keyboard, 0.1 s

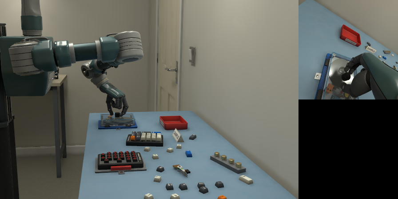R -140 341 1390, 0 100 0, 98 0 -19, 30, tips 15 25 124, 23 69 126, 6 70 125, -10 40 66, -22 39 59. Base. Camera 1246, 0 20 98, 100 -1 0

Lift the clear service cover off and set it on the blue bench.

> x5 thumb 0 5 0 index 0 -5 0 middle 0 -5 0
